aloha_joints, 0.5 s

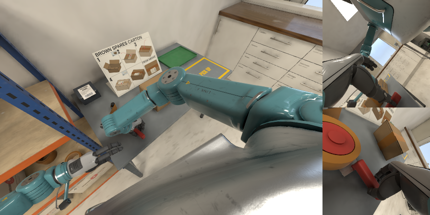R joints 73 -2 -115 73 63 -91 140, 402 -50 33, -22 0 -98, 53 -84 -12, 20, tips 18 28 124, 22 64 125, 5 62 124. L joints 32 58 -73 109 -15 35 45, 303 75 161, 15 -74 -65, 8 67 -74, 86, tips 15 4 124, 21 -97 125, 4 -98 125. Torso joints 379. Base. Head -29 55. Camera 109 -35 645, 51 -28 -82, -48 -88 0
[0.562, 1.017, -1.275, 1.909, -0.268, 0.607, 0.787, 0.90, 0.015, 0.004, 0.124, 0.021, -0.097, 0.125, 0.004, -0.098, 0.125, 1.274, -0.031, -2.014, 1.273, 1.103, -1.595, 2.445, 0.20, 0.018, 0.028, 0.124, 0.022, 0.064, 0.125, 0.005, 0.062, 0.124, 0.379, 0.000, 0.000, 0.000, -0.499, 0.957]

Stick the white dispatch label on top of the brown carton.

[0.562, 1.017, -1.274, 1.910, -0.268, 0.607, 0.787, 0.90, 0.015, 0.004, 0.124, 0.021, -0.097, 0.125, 0.003, -0.098, 0.125, 1.274, -0.031, -2.014, 1.273, 1.103, -1.595, 2.444, 0.46, 0.017, 0.018, 0.124, 0.021, 0.077, 0.125, 0.005, 0.076, 0.125, 0.379, 0.000, 0.000, 0.000, -0.497, 0.958]
